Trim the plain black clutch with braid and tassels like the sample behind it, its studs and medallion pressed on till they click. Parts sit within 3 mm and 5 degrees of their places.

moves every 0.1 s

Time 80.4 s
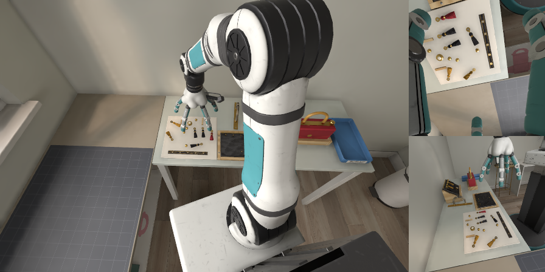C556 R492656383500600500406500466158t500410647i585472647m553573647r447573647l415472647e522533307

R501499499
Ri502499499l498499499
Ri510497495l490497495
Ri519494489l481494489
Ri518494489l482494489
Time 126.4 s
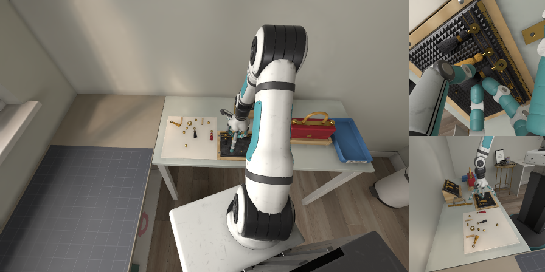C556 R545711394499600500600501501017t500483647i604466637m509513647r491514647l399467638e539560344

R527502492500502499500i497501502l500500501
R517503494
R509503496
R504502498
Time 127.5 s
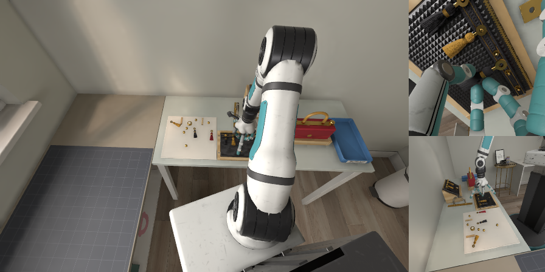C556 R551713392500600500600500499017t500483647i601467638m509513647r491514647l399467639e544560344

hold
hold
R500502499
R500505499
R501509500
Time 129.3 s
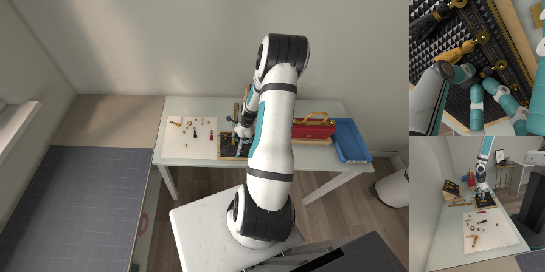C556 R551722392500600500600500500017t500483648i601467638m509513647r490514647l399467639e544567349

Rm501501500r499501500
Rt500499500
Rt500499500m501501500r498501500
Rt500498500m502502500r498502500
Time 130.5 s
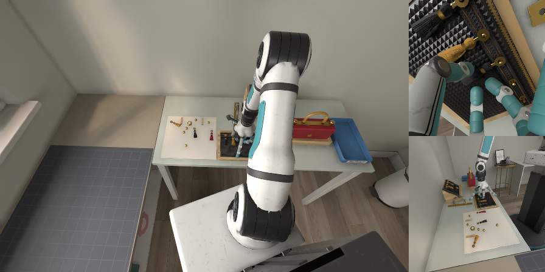C556 R551718392500600500600500501024t500480647i612464630m512516647r488516646l391465632e544565348

R486482505500495500500l496499496
R472483510500491500500l496499496
R458486515500486500500
R448490517500483500500l498499498
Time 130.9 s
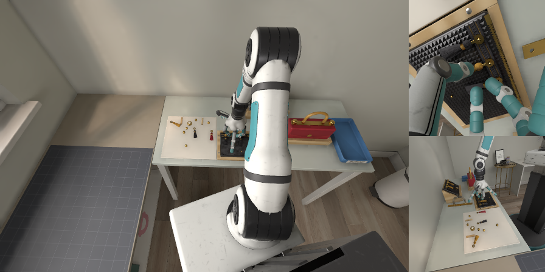C556 R537712398500600500598500517024t500480647i612464629m512516647r488516646l390465632e537561346

R444494518500482500500
R443496519500481501500
R443497520500481501500l496499496
R443498520501481501500
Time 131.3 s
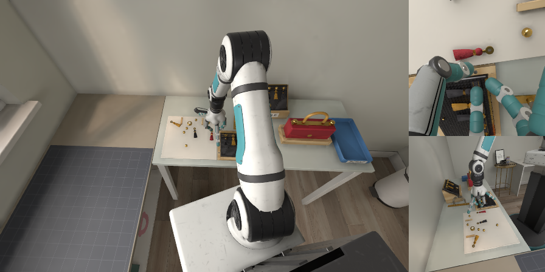C556 R511711407500600500590500544024t500480647i612464629m512516647r488516646l390464631e523564347

R443499519501481501500
R444500520500481501500
R444501520500481500500
R444502519500482500500
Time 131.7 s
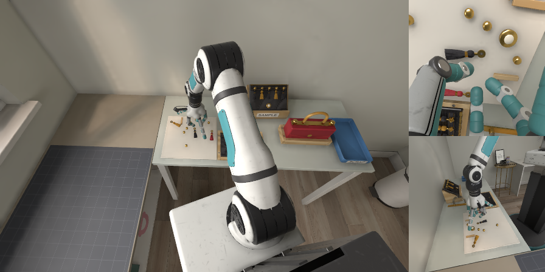C556 R486711416501600500573500568024t500480647i612464629m512516647r488516646l389464631e510572349

R446502519500482501500
R451502518501483501500
R457503515501485501500
R464503512500488501500
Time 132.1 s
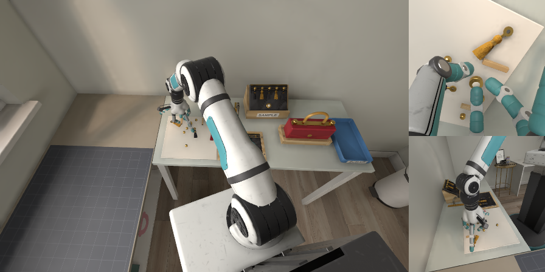C556 R465713423501600500554500584024t500480647i612464629m512516647r488516646l389464631e500584351

R472503510500491501500
R481503507501493501500
R489503504501496501500
R495502501500498500500
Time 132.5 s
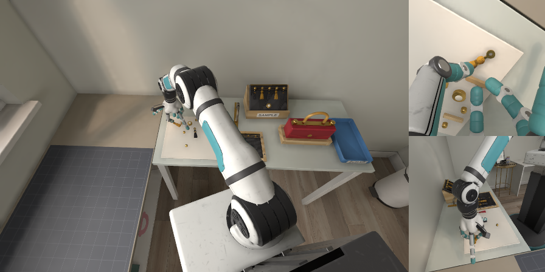C556 R458714426500600500547500588024t500480647i612464629m512516647r488516646l389464631e495591352

hold
hold
hold
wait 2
R502499500
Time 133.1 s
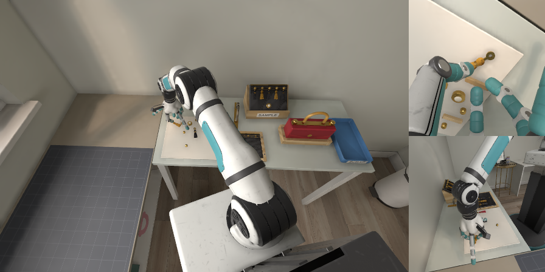C556 R457715426500600500546500589024t500480647i612464629m512516647r488516646l389464631e495592352

hold
hold
hold
R502501499
R502505499
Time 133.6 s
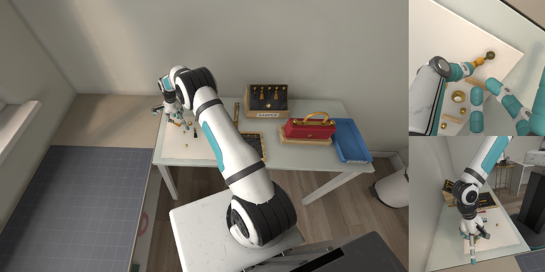C556 R458715426500600500546500589024t500480647i612464629m512516647r488516646l389464631e495592352

R502510499
R502513499
R502514499
R501513499
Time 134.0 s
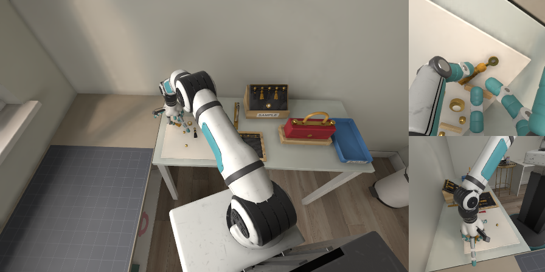C556 R458721426500600500546500589024t500480647i612464629m512516647r488516646l389464631e495596353

R501510499
R501508499
R501504500
R501502499
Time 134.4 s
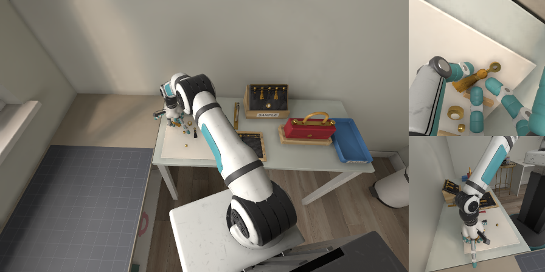C556 R458725426500600500546500589024t500480647i612464629m512516647r488516646l389464631e494599354

hold
R501500499
Rm500500499
hold
Rt500502500m499498500r501499500l498499498
Rt500505500m498496500r503497500
hold
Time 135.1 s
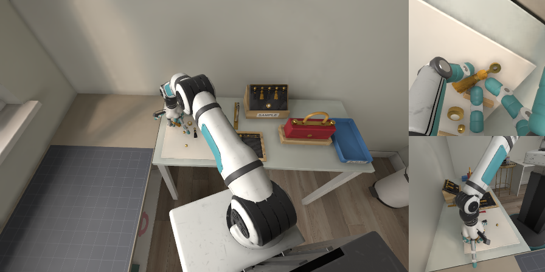C556 R458725426500600500546500589022t500481647i612464629m511515647r489515646l389464631e494600354

Rt500505500m497496500r503496500
Rm497496500r503496500
Rt500502499m499499500r500499500
Rt500505497i498500502m498498498r502497498l500500499
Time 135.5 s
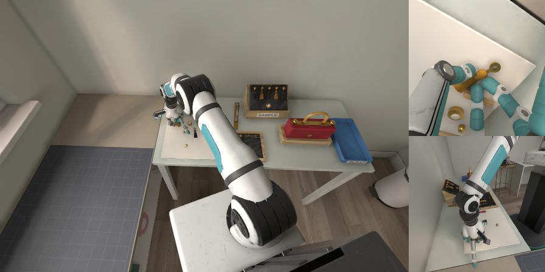C556 R458725426500600500546500589016t500483648i612464629m509512648r491513648l389464631e494600354

Ri495501504r501498498l502500502
Rt500506497i494502505m497497498r502496498l503501502
R502496499t500506498i494502505l502501501
R503492499i495502504l501501501
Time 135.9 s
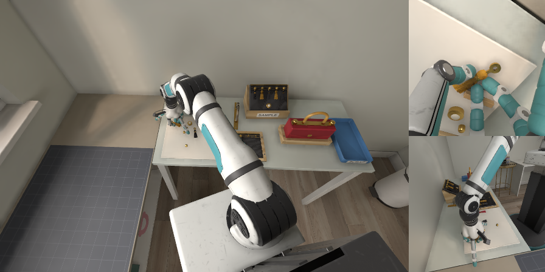C556 R458725426500600500546500589015t500484647i607465634m509513647r491513647l393465634e495599354

R508486498501502501500i495502504m498496498l505502504
R515482495500505501500
R526482492500508500500
R537486489500511500500
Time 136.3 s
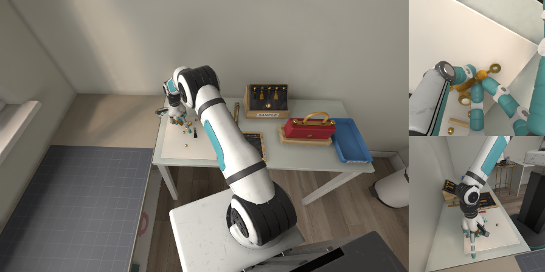C556 R464718424500600500552500585015t500485647i603467637m509513647r491513647l397467637e498590353

R547488486500514500500
R554489484500516500500
R558491482500517500500
R559493481499517499500
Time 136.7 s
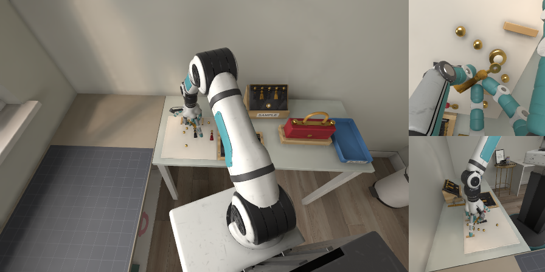C556 R486714417499600501571500571015t500485647i602467638m509513647r491513647l397467638e509576351

R559494482499518499500
R559494482500518500500
R560495481500518500500
R560496481499518499500m499495498l501500500
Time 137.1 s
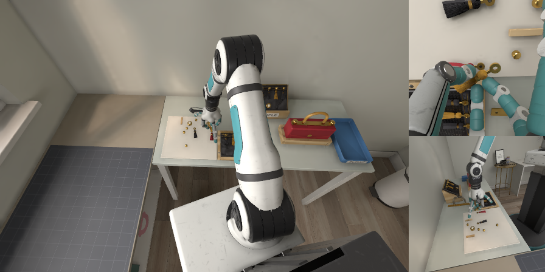C556 R512712409499600501587500549015t500485647i602467638m509513647r491513647l397467638e522567349

R560497482499517499500
R559498482500517500500
R558498482500517500500
R556499482500517499500
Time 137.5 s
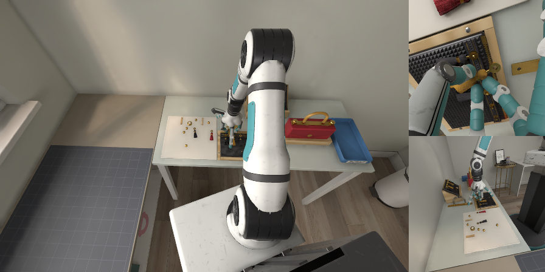C556 R538711401499600500597501524015t500485647i602467638m509512647r491513647l399467638e536562347

R549499484500515499500
R542500487500513499500
R534502489500510499500
R526502491500508500500
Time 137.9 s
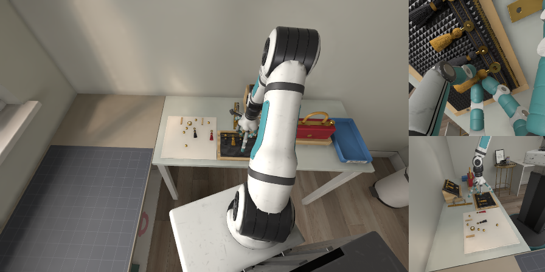C556 R557712395500600500600500504015t500485648i602467638m509512647r491513647l398467638e547561344

R517502494500505500500
R510502497500503499500
R504501498
hold
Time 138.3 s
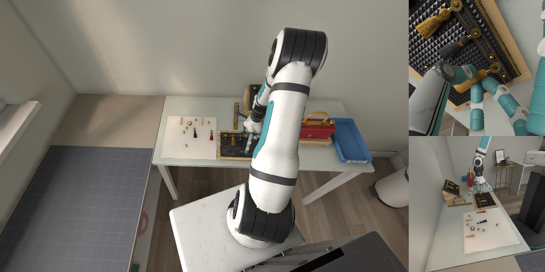C556 R562713394500600500600500499015t500485648i602467638m509512647r491513647l398467638e550562344

hold
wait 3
R499500499
hold
R499499499
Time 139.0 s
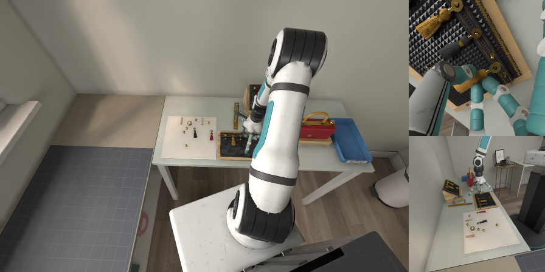C556 R562713394500600500600500499015t500485648i602467638m509512647r491513647l398467638e550562344

hold
hold
R500502499
R500505499
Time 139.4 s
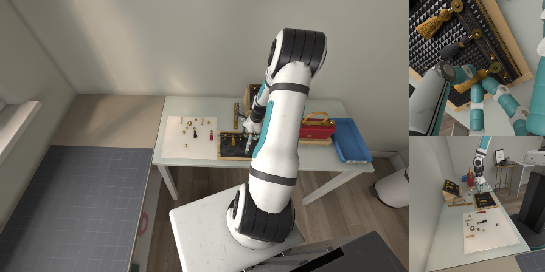C556 R561714394500600500600500499015t500485648i602467638m509512647r491513647l398467638e550562345

R500509499
R501512499500501500500
R501512499
R500510499
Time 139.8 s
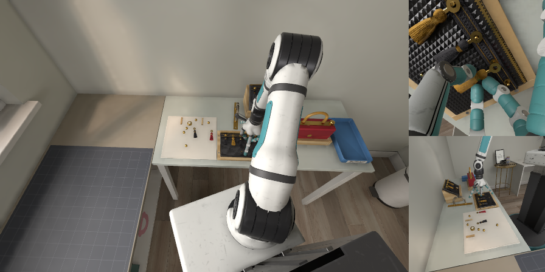C556 R562719394500600500600500498015t500485648i602467638m509512647r491513647l398467638e550566347

R500508499
R500507499
R500504500
hold
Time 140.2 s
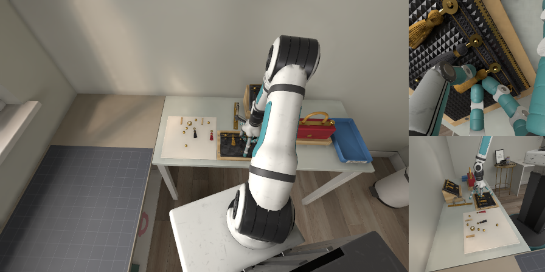C556 R562722394500600500600500498015t500485648i602467638m509512647r491513647l398467638e551568349

R500500499
hold
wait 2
Rt500503499m499498499r501498499
R500499499t500500501m500499500r500499500
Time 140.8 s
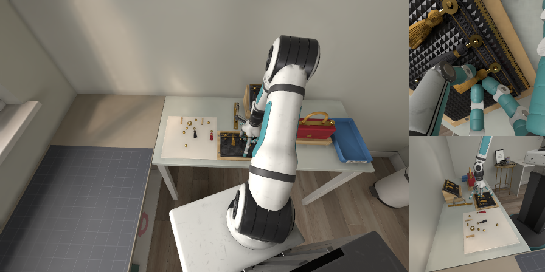C556 R562722394500600500600500498015t500485648i602467638m509512647r491513647l398467638e551568349

Rt500499500m500501500r500501500
Rm501501500r499501500
Rt500499499
Rt500498500m501501500r499501500
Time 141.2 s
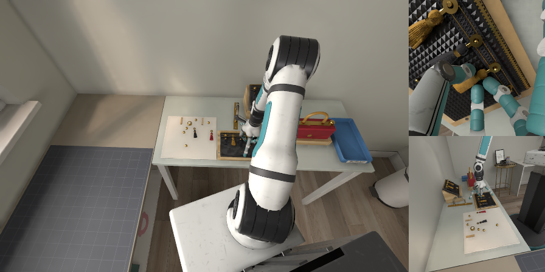C556 R562722394500600500600500498018t500483648i602467638m510513647r491515647l398467638e551568349

Rt500494500i501500500m503504500r497504500l499500500
Rt500493499i505498496l494498496
Ri507497494r498502500l492497494
Rt500499499i504498496l492497494
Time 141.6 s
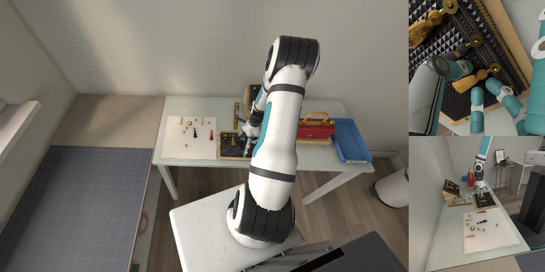C556 R562722394500600500600500498028t500477647i605466636m512517647r488518647l394466635e551568349

R500498499i507498494l494498495
R500496499t500502500i507498494
R500492499i507498493m500500499
R500489499i504499496l499500499
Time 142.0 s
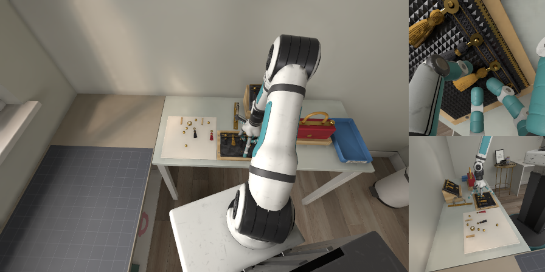C556 R562720394500600500600500498027t500478647i611464631m513517647r488518647l388464630e550567348

R500482499
R500473499i504499496
R492465501i504499496
R479462503500498501500
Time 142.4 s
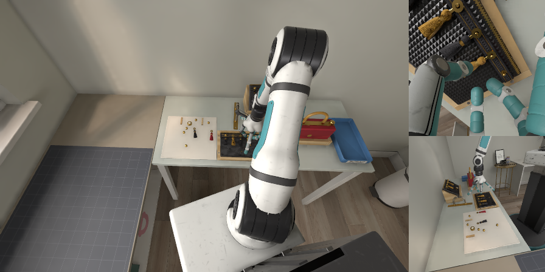C556 R560709394500600500600500498027t500478647i610464632m513517646r488518647l388464629e548559342

R463470506500497500500
R449484508500496500500
R441496509499496500500
R440503510500496500500i504498496
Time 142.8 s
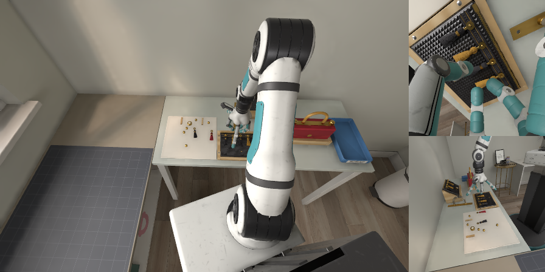C556 R540701398500600500600500504027t500478647i610465632m513517646r488518647l387464629e537555340

R440507510500496501500
R441509509500496501500
R442511509500496501500i501500499
R444513509500496501500
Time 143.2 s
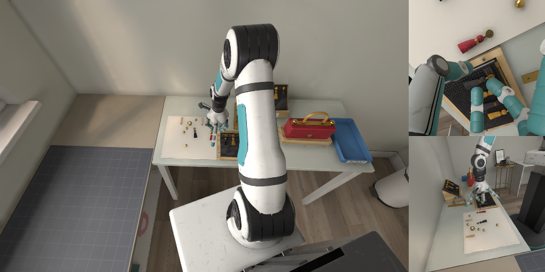C556 R514706402500600500600500510027t500478647i613463629m513517646r488518647l387464629e523560344

R449513508500496501500
R455512507501496501500
R463511506501497501500
R472510505i502499498
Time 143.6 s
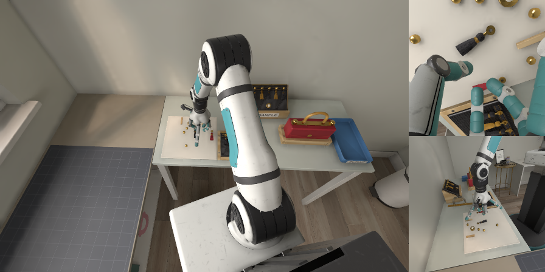C556 R494711406500600500599500515027t500478647i611464631m513517646r488518647l387464629e512567347

R481508503500499500500
R489506501
R496503500i501500499
R500501500
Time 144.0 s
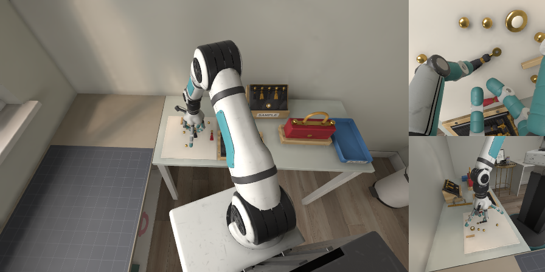C556 R488714407501600500599499516027t500478647i613463629m513517646r488518647l387464629e508571348

hold
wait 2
Ri502499498
hold
hold
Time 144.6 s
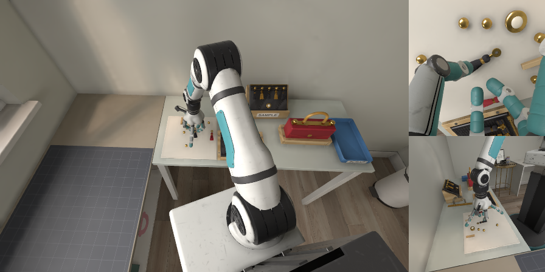C556 R488715407500600500599500516027t500478647i613463629m513517646r488518647l387464629e508571348

R502499500i500500499
hold
hold
Ri503499497
R501500499i504499496
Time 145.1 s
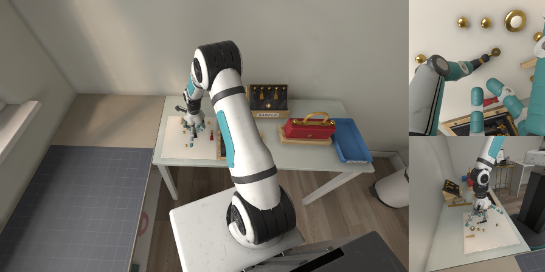C556 R488715407500600500599500516027t500478647i609465633m513517646r488518647l387464629e508571348

R501503499i504499496
R501508499i504499496
R501512500
R501514500
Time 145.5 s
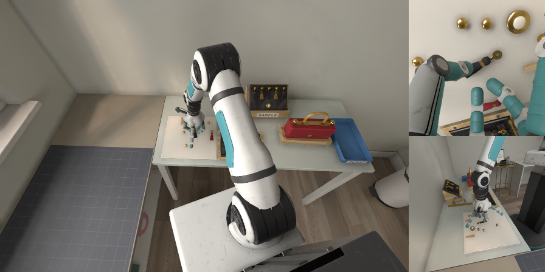C556 R488718407500600500599500516027t500478647i610464632m513517646r488518647l387464629e508574350

R501514499
R500511499
R500509499
R501506500
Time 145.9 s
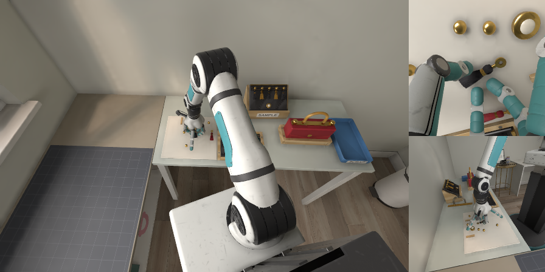C556 R488724407500600500599500516027t500478647i611464631m513517646r488518647l387464629e507578351

R501504500
R501502499
hold
hold
Rt500502500i502499498m499499500r501498499
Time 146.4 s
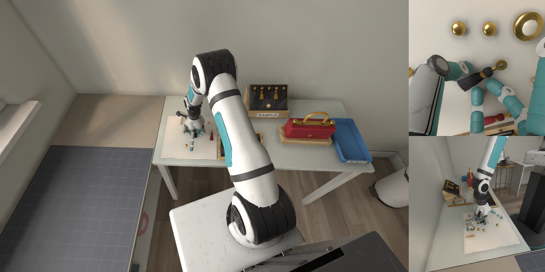C556 R488725407500600500599500516027t500478647i611464631m513517646r488517647l387464629e507579352

Rt500505500m497497501r503495500
hold
Rt500505500m497496500r503495500
Rt500505500m496495500r503495500
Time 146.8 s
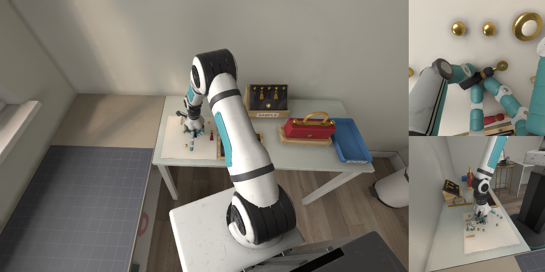C556 R488725407500600500599500516019t500483647i611464631m511514647r490513647l387464629e507578352

Rt500500499m496495499r501499499
Rt500503498m499498498r502497498
Rt500505497i499500500m498497497r503496497l503501503
R501500499i498501502r502496498l506502505
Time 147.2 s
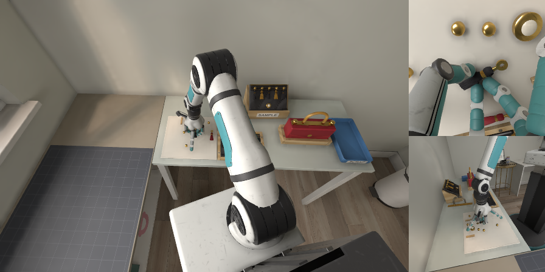C556 R488725407500600500599500516017t500483647i609464632m509513647r491513647l388464630e507579352

R501496499i498501502
R502491499i499500501
R508485498l505501504
R516482497
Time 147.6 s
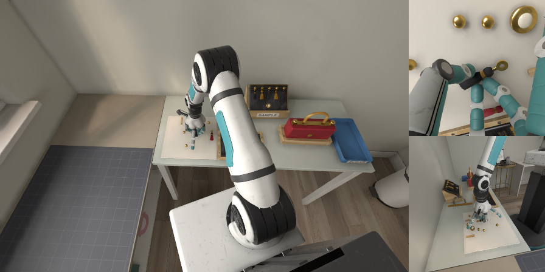C556 R490721407500600500599500516017t500483647i608465634m509513647r491513647l395466636e508576351

R529482495500501501500
R541484493500503501500
R551487491500503500500i499501501m499497499
R558489489500503499500
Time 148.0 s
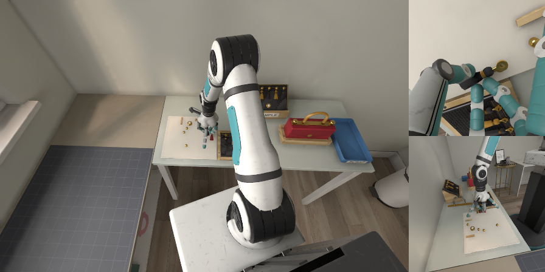C556 R508715403500600500599500513017t500483647i607465634m509513647r491513647l397466638e518567348

R562491488500504500500
R563493488500504500500
R563494488500504499500r501495498
R563495488500504499500
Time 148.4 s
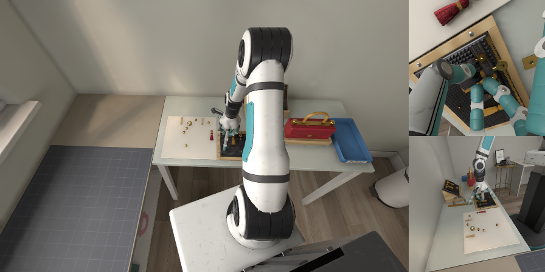C556 R536712398500600500600500506017t500483647i607466635m509513647r491513647l397466638e533562346

R562497488500504500500
R560498489500503500500
R554499490499503499500
R547500491499503499500
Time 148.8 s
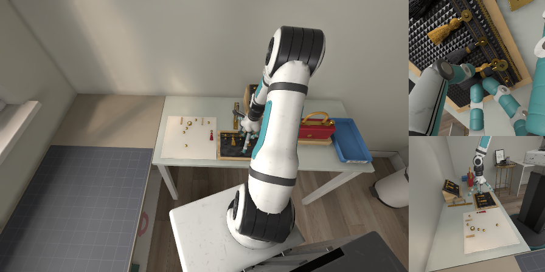C556 R560711394499600500600501502017t500483647i607466635m509513647r491513647l397466638e548561344

R537501492500502499500
R528502494500502499500
R518502496
R510502497
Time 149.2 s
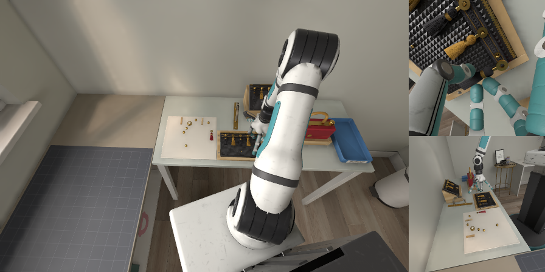C556 R571712392500600500600500499017t500483647i607466635m509513647r491513647l397466638e555562343

R504501498m500497499r500495498
R501500499
hold
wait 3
R499499499
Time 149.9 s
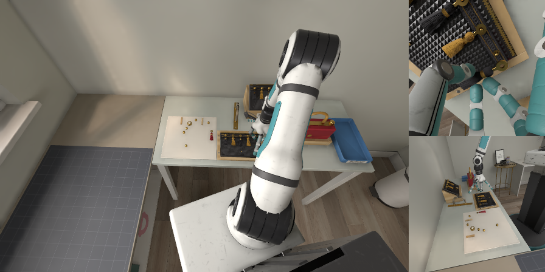C556 R572713391500600500600500499017t500483647i607466635m509513647r490512647l397466638e556562343

hold
R499499499
hold
hold
R500502499501499500500
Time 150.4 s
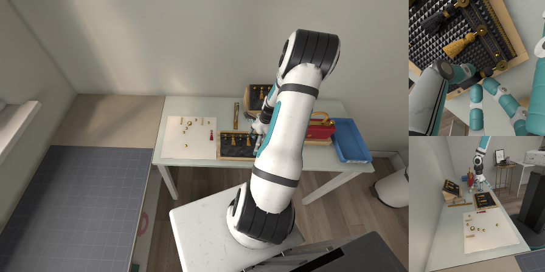C556 R572713391500600500600500499017t500483647i607466635m509513647r490512647l397466638e555562343

R500505499501497500500
R501509499500496500500
R501512499500496500500
R500513499
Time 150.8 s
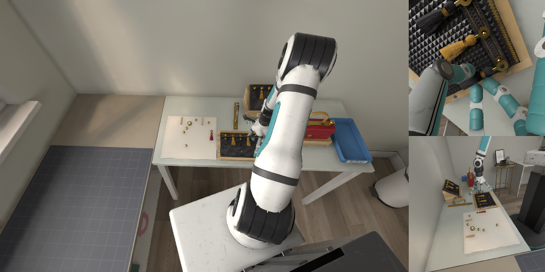C556 R572718391500600500600500505017t500483647i607466635m509513647r490512647l397466638e556565345

R500511499
R500509499
R500506499
R500503499
